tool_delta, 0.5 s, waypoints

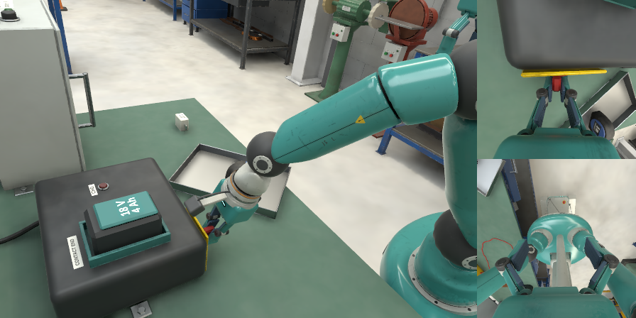R 487 166 716, 0 100 0, 86 0 51, 96. L -5 498 471, -35 93 13, -49 -30 82, 12. Camera 548, 6 56 83, 99 -10 0

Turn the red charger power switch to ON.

R500500500 L499498500541500511489
